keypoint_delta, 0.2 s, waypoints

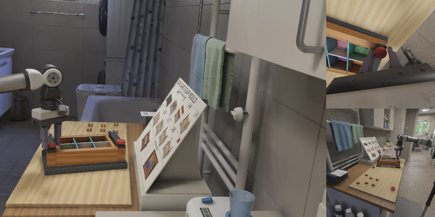R -337 435 1132, 0 100 0, -61 0 -79, 37. Camera 552, 2 25 97, 100 -7 0

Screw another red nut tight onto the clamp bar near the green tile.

R500500500473500512527500489
